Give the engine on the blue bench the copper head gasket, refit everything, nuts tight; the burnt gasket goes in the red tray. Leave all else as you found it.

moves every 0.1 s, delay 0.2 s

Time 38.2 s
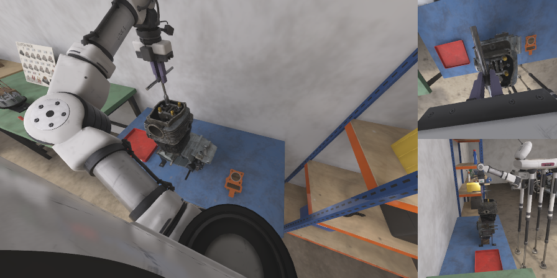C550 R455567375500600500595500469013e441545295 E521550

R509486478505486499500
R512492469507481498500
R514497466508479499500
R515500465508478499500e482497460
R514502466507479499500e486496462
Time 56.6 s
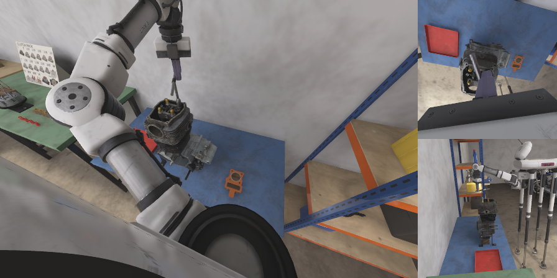C550 R466569379501600499600500508000e443544298 E521550

R510500458500503501500e480498467
R531499467499503500500e491497482
R543500488499503500500e505496505
R544500510499503500500e516495521
R532500531500504499500e523496533
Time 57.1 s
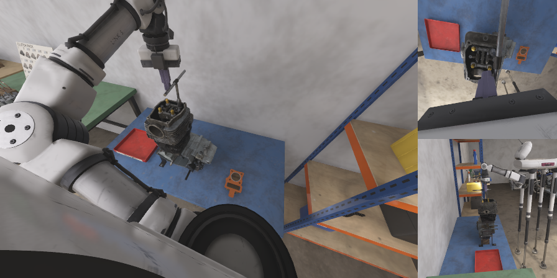C550 R468569361500600500600500502000e436544286 E521550

R514500543500504499500e525499534
R489500542500503500500
R469500532500503500500
R457500511500503500500
R455500489501503500500e483501482
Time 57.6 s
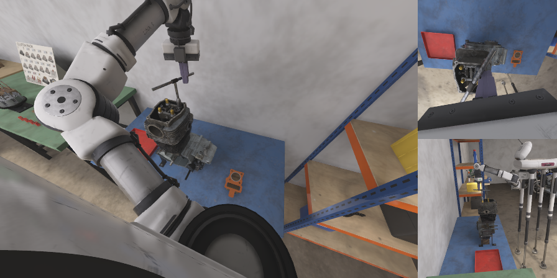C550 R475569378500600499600500496000e446543301 E521550

R467500469501503500500e473502466
R487499457500503500500e473501462
R512500458500503500500e481499469
R532500468500503500500
R543500489499503500500
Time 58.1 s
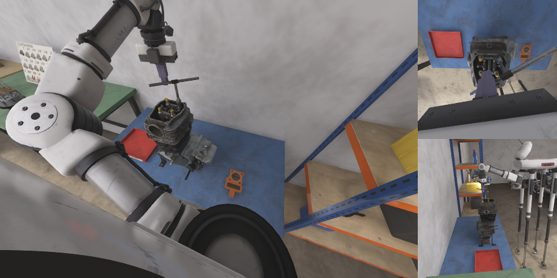C550 R460569366501600500600499490000e435544286 E521550

R544500511499503500500
R532500532500503500500e524495533
R513500543500503500500e527496534
R488500542500503500500e521501527
R468500532500503500500e511503515
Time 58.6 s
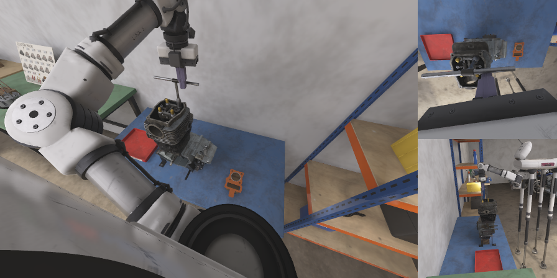C550 R479569370500600500599500485000e444542297 E521550

R457500510500503499500e495503497
R455500488501504500500
R468500468501503500500
R488499456500503500500e473502462
R513499458500503501500e482498469
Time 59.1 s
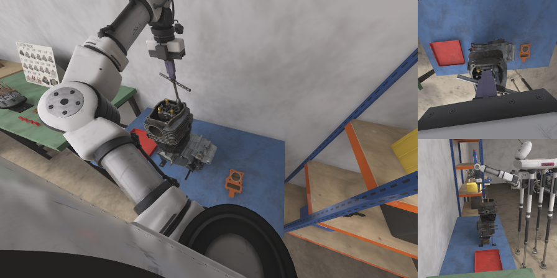C550 R461569376501600500598499478000e440545294 E521550

R532500468500503501500e492497484
R544500490499503500500e505496505
R544500512499503499500e517495524
R531500533499504499500e525496535
R513500544500503500500
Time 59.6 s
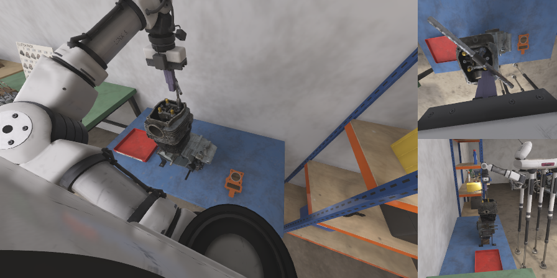C550 R474569362500600500596500473000e438543290 E521550

R498500538500502500500
R489501525500502500500
R490500512
R495500504
hold
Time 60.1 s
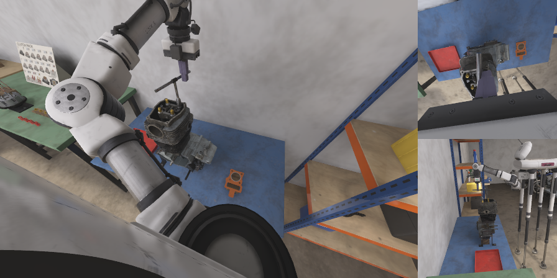C550 R476569379500600499595499469000e447543302 E521550

hold
R506495494
R510489489500500500528
R503483487
R490482487e495491487
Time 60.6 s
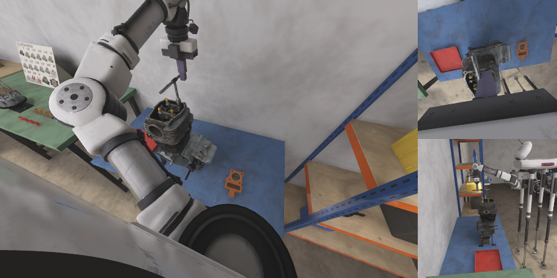C550 R477567378500600499595500468000e447542301 E521550

R480493486e489496484
R476508486e483505482
R483519492e484511487
R494521498e490511494
R500515500500500500500
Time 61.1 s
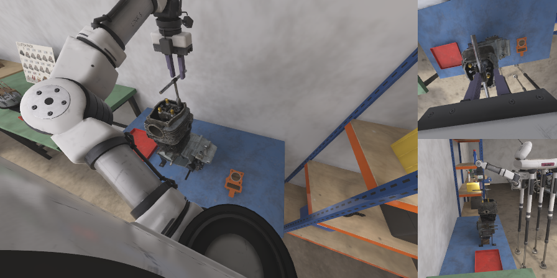C550 R470565371500600499595500469028e441543294 E521550

hold
hold
R500499500500500500472
hold
hold
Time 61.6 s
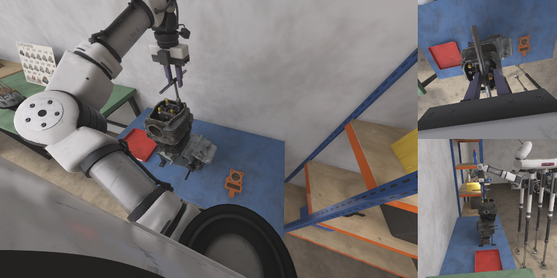C550 R469570370500600499595500468028e440544293 E521550

hold
hold
hold
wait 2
R500497500
R500493500
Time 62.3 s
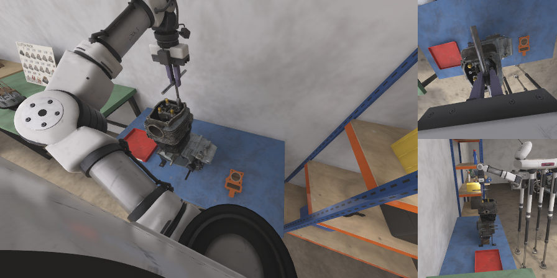C550 R469570370500600499595500468013e440544293 E521550

R500486500501500500500
R499481499501499500500
R492481494503493500500
R483486488505486499500e489493477
R475492482507481498500e482496467
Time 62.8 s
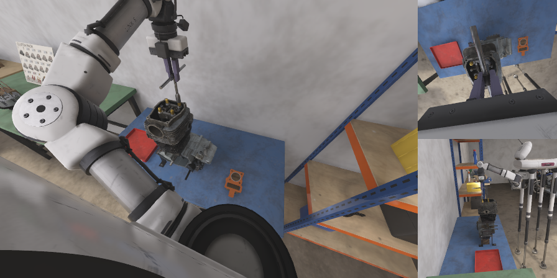C550 R468563369500600501596500473013e440542292 E521550

R472497480508478499500e480500463
R471500480508477500500e481502462
R473502481507479500500e484502464
R481507487505486500500e488505474
R491511494502493500500e493506487
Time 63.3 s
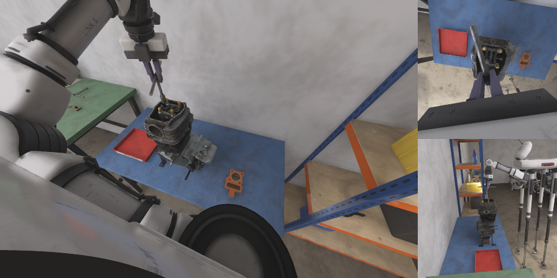C550 R454561359498599515599500511013e431541273 E521550

R497508499
hold
R500500499
hold
hold
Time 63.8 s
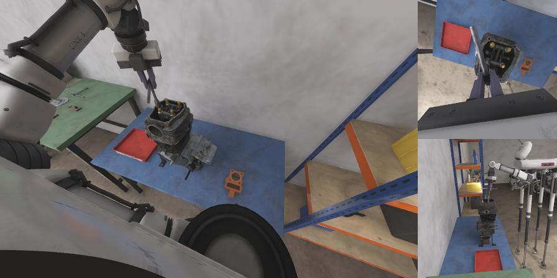C550 R452565358497599517598500517013e429543270 E521550

R501503500
R501506499
R500505497501500500500
R500502497
R500500503
